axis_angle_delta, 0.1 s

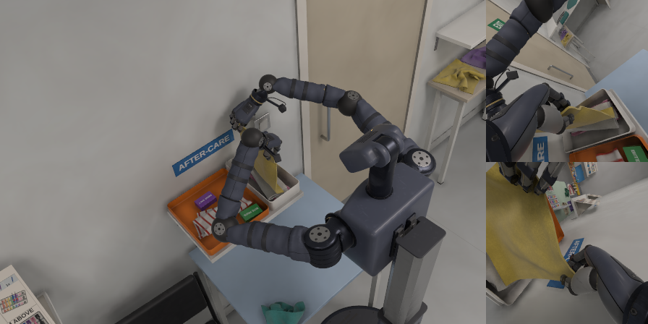R 693 38 575, 45 6 -89, -14 99 0, 0, tips 16 42 122, 21 58 125, 4 55 124, -13 52 121, -27 54 110. L 490 65 573, 27 3 -96, -10 99 0, 2, tips 16 -40 123, 21 -57 125, 4 -57 125, -13 -52 122, -27 -54 109. Base. Camera -460 776 1763, 60 -37 -71, -63 -77 -13

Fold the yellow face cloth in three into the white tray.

right position: 0.0 -0.9 0.8; thumb: 0.0 0.5 -0.1; index: 0.0 -0.5 -0.2; middle: 0.0 -0.1 0.0; ring: 0.0 0.1 0.0; little: 0.0 0.1 0.0
left position: -0.1 -0.7 0.7; rotation: -0.28 -0.86 -0.44 0.1; gripper: 0.0; thumb: -0.1 -0.7 -0.3; index: 0.0 0.5 -0.2; middle: 0.0 0.1 0.0; ring: 0.0 0.0 0.0; little: 0.0 0.0 0.0
base: 0.0 0.0 0.0
